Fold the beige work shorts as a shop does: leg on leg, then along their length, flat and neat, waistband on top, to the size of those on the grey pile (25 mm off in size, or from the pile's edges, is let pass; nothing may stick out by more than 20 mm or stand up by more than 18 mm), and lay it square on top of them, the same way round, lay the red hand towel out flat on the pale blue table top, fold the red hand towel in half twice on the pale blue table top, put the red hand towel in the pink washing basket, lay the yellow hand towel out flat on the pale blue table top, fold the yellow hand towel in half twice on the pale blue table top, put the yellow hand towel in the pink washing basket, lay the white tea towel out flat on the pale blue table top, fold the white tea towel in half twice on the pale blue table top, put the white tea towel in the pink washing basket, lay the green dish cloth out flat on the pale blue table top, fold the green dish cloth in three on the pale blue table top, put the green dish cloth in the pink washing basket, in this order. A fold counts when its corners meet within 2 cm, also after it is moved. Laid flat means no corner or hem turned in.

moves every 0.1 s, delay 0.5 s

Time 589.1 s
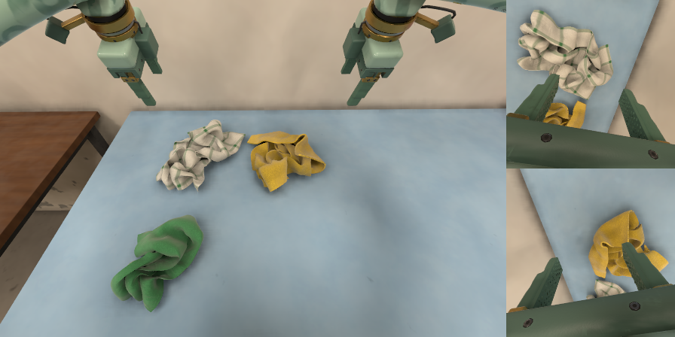C550 R550559356500594534500534406075e602516289 L446561356500594534500466594075e395530291 E500550

R496502499500507500496 L502501498500501500497
R492504499499512499500 L503503498500502500500
R490506499499515499497 L503504498501503500500
R489507499499516499500 L503504498501504500500
R490508499499516499497 L503504497500503500496
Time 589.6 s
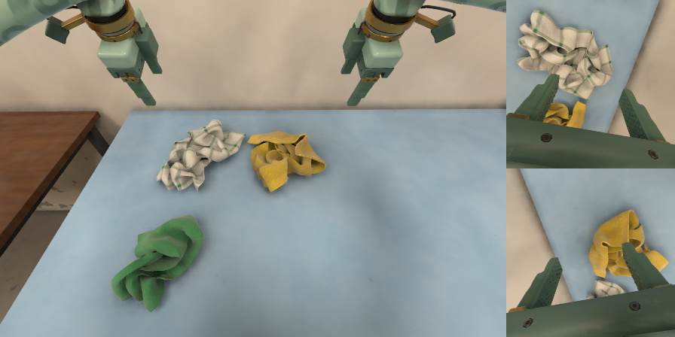C550 R550559356500594534500534406075e602516289 L446561356500594534500466594075e394530291 E500550

R490509499499517499500 L504504497500503500500
R490509499499517499500 L504505498501503500500
R490509499499516499500 L503505498501503500500
R489509498499516500495 L502504498500504499495
R489510498499516500500 L502504498500504499500
